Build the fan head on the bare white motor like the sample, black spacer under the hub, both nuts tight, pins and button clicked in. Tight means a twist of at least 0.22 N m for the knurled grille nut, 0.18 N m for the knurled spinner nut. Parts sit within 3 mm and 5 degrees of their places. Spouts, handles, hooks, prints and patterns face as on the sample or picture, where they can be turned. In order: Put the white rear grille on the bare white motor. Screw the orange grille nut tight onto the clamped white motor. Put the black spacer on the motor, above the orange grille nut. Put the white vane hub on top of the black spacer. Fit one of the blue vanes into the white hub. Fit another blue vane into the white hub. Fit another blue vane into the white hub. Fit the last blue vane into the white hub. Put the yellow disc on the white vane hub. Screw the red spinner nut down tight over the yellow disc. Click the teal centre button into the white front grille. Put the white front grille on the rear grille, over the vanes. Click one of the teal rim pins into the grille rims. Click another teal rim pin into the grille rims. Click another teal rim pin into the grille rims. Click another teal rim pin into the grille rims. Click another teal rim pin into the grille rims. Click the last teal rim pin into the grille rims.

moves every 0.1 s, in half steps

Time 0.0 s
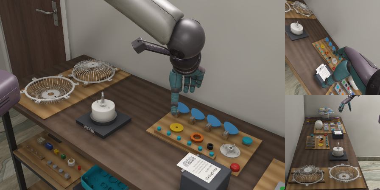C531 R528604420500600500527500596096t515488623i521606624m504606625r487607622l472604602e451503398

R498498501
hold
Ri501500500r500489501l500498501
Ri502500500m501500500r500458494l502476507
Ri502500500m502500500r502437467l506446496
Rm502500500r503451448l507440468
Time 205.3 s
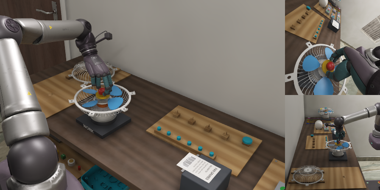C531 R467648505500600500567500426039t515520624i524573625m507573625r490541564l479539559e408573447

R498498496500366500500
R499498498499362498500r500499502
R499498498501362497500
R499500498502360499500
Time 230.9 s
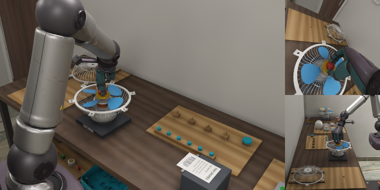C531 R467649505499600499485500599021t515527624i524562625m506564625r490543556l478541551e460547408

R502498495502572499500
R500498496501568497500
R500496496499564498500
R500496496499562498500
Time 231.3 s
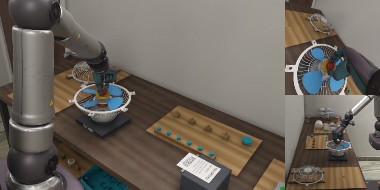C531 R467649505499600500524500597021t515528624i524563625m506564626r490543556l478541551e447545408

R500496496499562498500
R500498496499564498500
R500498496499572498500e429508525
R500496496498582496500
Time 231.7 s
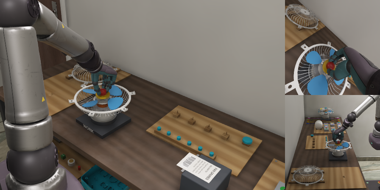C531 R467649505498600501559500581021t515528624i524563626m506564626r490543556l478541551e435546411

R500496496498594496500
R500496496496612497500t501520494i498487496m500488495
R500496496496626497500
R500496496496634497500
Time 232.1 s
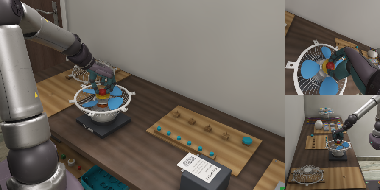C531 R467649505499600501596501529021t515527624i525562625m506564625r490543556l478541551e423550419

R498496496498636496500
R498496496498636496500
R498496496497636499500
R498496496498636501500
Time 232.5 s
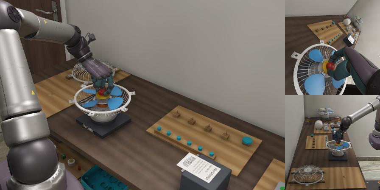C531 R467649505500600501588500452021t514527624i525562625m507564625r490543556l478541551e414561436

R497496495498632501500
R495496496498616501500t504522493i497489496m499489495
R495496496498592501500
R495496496498556501500t508521493m499488495
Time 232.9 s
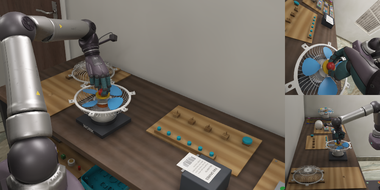C531 R467649505501600500547500412021t510527624i524561625m507565626r490543556l478541551e417572451

hold
hold
R495496496501502502500t511521494m499487495
hold
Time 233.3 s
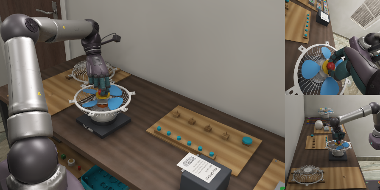C531 R467649505501600499536499407021t511527624i524561625m506565626r490543556l478541551e419574453

Rt510520495i497490497m499488496
Rt503509498i499496499m500494498
Rt498500500i500501500m500501500
Rt498497500i500502500m500502500
Rt498496500i500504500m500504500
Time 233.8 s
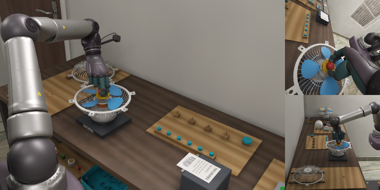C531 R467649505500600499536499407026t511525624i525565626m506568626r490543556l478541551e419574453

Rt500492499i500510499m500508499r500499502l500499502
Rt502495500i499510499m500506499r500498506l501498505
Rt503498500i498508499r500499505l500499504
Ri499502500r500499502
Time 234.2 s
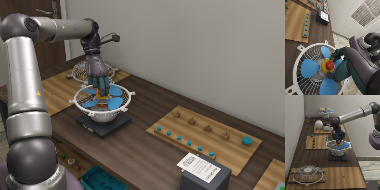C531 R466649505500600500536500407040t513520624i524575625m506574625r490541561l478540555e419574453

R503496496500484500500t502501500i500499500m500499500r500500502l500500502
R501494497500462500500
R499494498500434500500r500500502
R499496498502412499500r500500502l500500502
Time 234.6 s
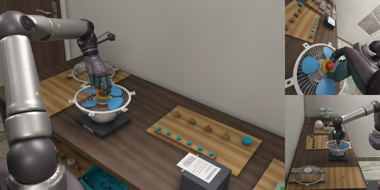C531 R467649505500600500557500418038t515520624i524574625m506573625r490541563l478540557e417572450

R501498497502396499500r500500502
R501500497500390500500r500500502
R499502498500396500500l501500501
R499504498500412500500r500499501
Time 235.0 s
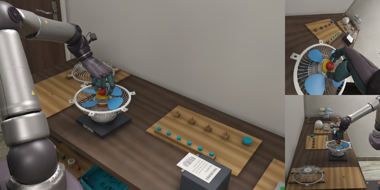C531 R467649505500600500591500458038t515520624i524574625m506573625r490541565l478540559e414562437

R498502496500438500500r500499501
hold
R499500498
hold
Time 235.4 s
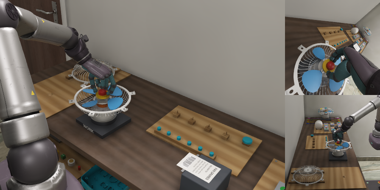C531 R467649505500600500599500484038t515520624i524574625m506573625r490540566l479540559e415558431

hold
R501498497502500499500
hold
hold
Rt500504500i499496500m500496500
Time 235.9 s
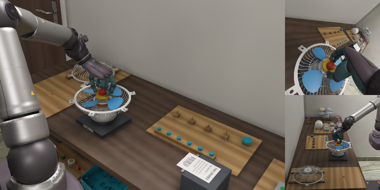C531 R467649505500600500599500484038t515520624i524574625m506573625r490540566l479540559e415558431

hold
Ri500496500m500496500
Rt500503500i500497500m500496500
Ri500497500m500496500
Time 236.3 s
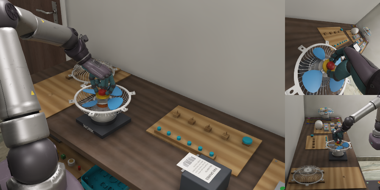C531 R467649505500600500599500484029t515524624i524569625m506568625r490540566l479540559e415558431

Rt500503500i500497500m500496500
Rt500503500i500497500m500501500
Rt500500501i500497501m500501500
Rt500498500i500497500
Rt500502500i500500499m500498500
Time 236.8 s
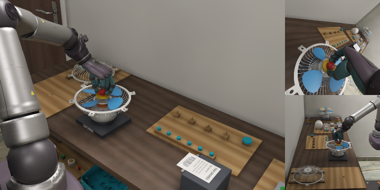C531 R467649505500600500599500484026t515526624i524566625m506567625r490540566l479540559e415558431

Rt501509498i499497499m500495499r500500498l500500499
Rt501511498m500495498r500500497l500500497
R500498496500506500500t501511497i499495499m500495498
R501498497500526500500t501512496i499494498m500493497r500500497l501500498
R501498497500552500500t501514496i499493498r500500497l501501498
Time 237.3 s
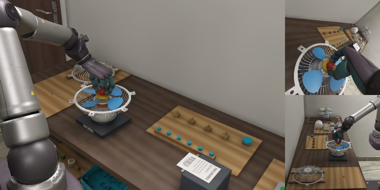C531 R467649505500600500598500480022t515528624i523565625m507566625r490540563l479540556e415558432

R501496497500578500500t501515496i499493498m499492497r500500497l501501498
R500496496500598500500t503518495i499493498m499490497r500500497l500500498
R499496494500608500500t506520494i499492498m499488496r500500497l500500498
R499496494498608501500t509520494l500500498
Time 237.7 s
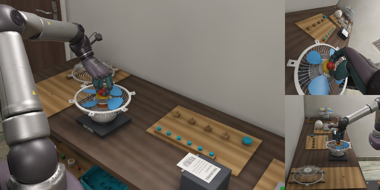C531 R467650505501600500576499436020t509529623i524564625m506565625r491540559l479540553e414567443

R501494497501596502500t511520494i498491497m499491496r499501498l500501498
R502496499501576502500
R502494499501548502500t514519494r500501499l500501499
hold
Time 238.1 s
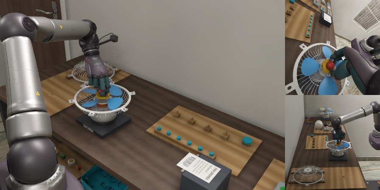C531 R467650505501600500540500408018t507531623i525564625m505564624r490541557l478541552e418574452

Rt517518495i497489497r500502499
hold
Rt519518494i497489496
Rt516517494i497490496m500493497
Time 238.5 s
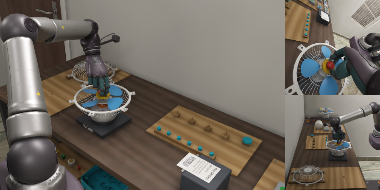C531 R466650505500600500537499407018t507531623i525564625m505564624r490542556l478542551e419574453

R501496497t508508499i498495499m500497499
R501496497500500500500t500499500i500501500m500501500
Rt500497500i500503500m500503500
R501498497t500496500i500504500m500504500
Rt504491500i499508500m500509500r500499502l500499502
